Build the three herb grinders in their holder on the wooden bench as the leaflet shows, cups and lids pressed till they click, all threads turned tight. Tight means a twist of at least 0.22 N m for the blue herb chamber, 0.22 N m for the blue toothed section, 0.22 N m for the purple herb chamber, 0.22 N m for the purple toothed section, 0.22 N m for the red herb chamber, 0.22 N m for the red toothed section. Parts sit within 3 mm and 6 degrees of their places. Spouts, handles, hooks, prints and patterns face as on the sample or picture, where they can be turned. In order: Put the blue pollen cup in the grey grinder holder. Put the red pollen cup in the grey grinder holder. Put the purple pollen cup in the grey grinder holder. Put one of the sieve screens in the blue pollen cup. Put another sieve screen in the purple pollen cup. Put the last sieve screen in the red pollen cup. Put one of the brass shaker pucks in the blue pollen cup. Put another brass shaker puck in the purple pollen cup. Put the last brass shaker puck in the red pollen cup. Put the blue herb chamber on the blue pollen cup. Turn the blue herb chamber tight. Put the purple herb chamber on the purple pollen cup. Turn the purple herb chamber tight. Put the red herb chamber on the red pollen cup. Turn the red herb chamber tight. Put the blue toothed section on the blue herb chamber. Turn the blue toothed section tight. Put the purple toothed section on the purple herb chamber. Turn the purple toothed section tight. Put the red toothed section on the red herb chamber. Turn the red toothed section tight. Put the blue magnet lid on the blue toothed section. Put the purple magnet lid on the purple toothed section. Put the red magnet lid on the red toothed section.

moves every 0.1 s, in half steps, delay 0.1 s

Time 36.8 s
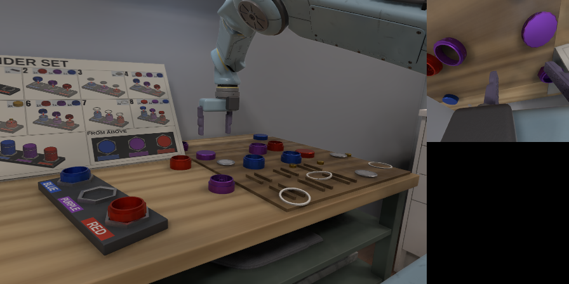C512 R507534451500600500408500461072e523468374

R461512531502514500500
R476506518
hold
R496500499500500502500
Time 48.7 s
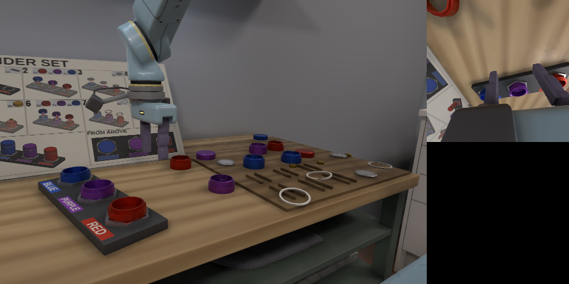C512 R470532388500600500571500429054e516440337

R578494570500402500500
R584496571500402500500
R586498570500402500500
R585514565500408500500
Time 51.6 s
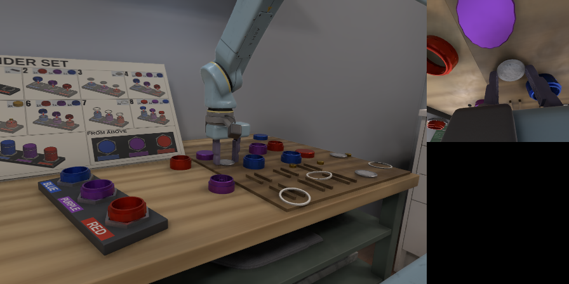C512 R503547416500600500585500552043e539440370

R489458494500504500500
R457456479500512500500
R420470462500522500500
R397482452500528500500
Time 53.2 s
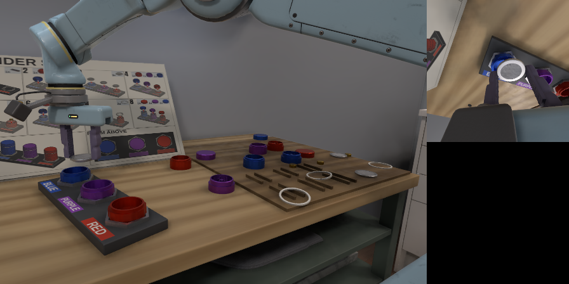C512 R432535380501600500599499484043e503469343

hold
hold
R500500500
hold
R500512498
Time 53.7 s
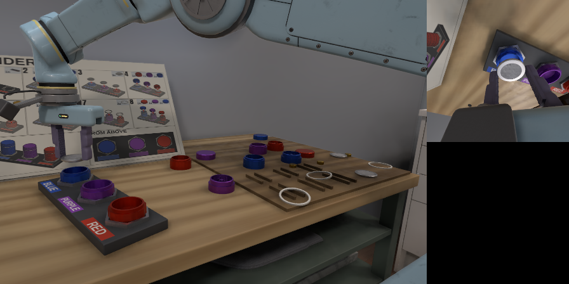C512 R430534379500600500598500482043e502473343

R501522496
R500526498
R500522498
R500512500
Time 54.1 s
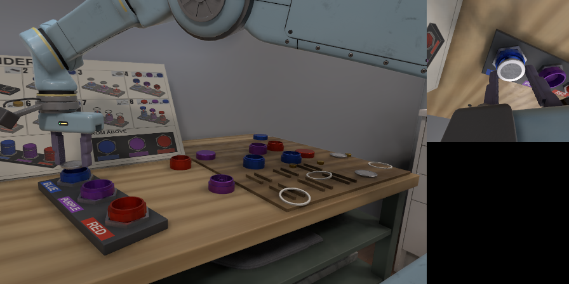C512 R430538378500600500598500483043e501474343

R500502500500500500510
hold
R498500502
hold
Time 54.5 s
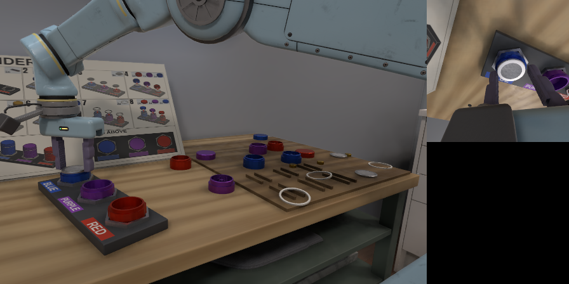C512 R430540378500600500598500483052e501475343

hold
R500500500
hold
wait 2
R500476500
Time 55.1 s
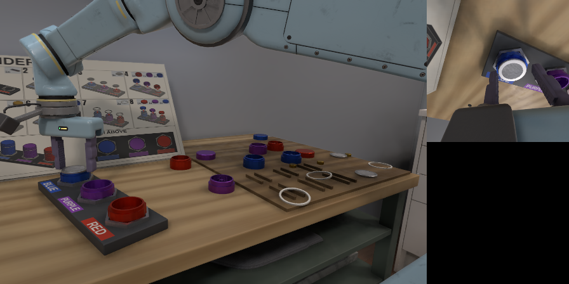C512 R429540378500600500598500483053e501475343

R506454501
R529442506
R553442508
R571454510500498500500
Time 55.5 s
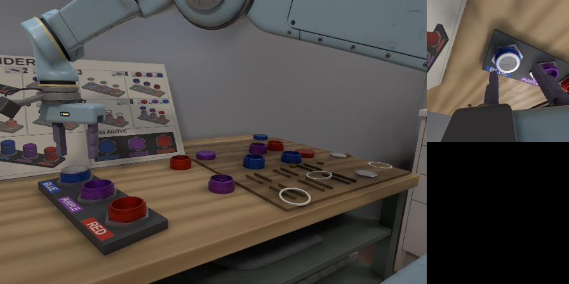C512 R432532379500600500598500483053e503468342

R583484512
R593504514500498500500
R607508517500496500500
R619510517
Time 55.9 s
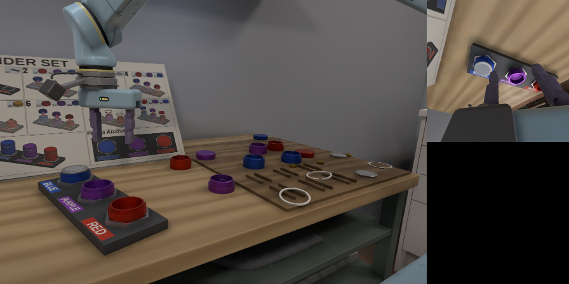C512 R449527382499600500599501484053e512447340

R626512521500498498500e553436502
R629512519500498498500
R629512519500496498500
R626512521
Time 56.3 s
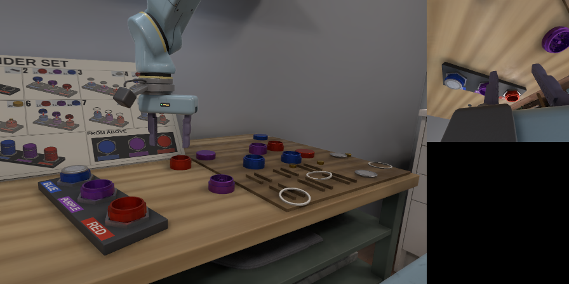C512 R476530386499600500599501486053e524433341

R626512521498498498500
R625512518498498498500
R624512520500496500500
R624512520500496500500
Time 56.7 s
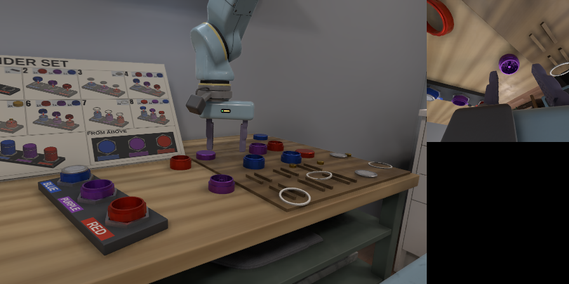C512 R503532391500600500599500489053e537424346

R626512521
R624512520500498498500
R626512521500496498500
R626512521
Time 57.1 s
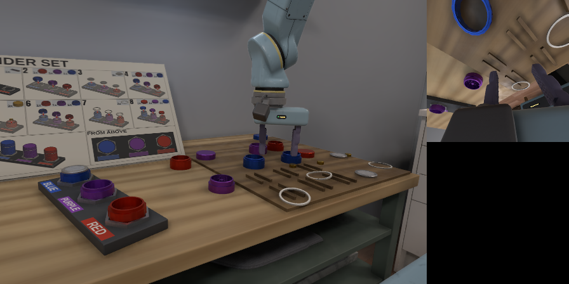C512 R530535396500600500600500491053e550419353

R626514521500498500500
R626512521500498500500
R624512520500498500500
R615512518500496500500
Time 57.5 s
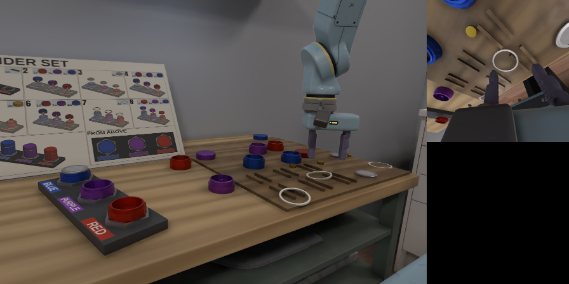C512 R558538401500600500600500493053e566417361

R593510514
R565506511
R534504505
R512502502
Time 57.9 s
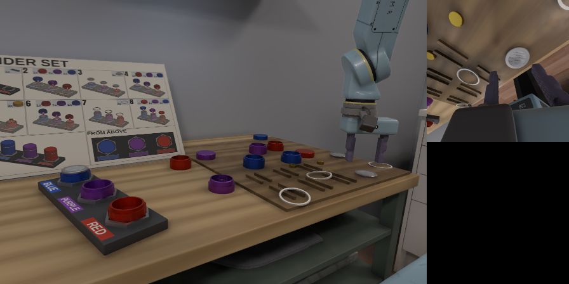C512 R578540404499600500600501495053e579418366

hold
hold
R500510500
R500522500
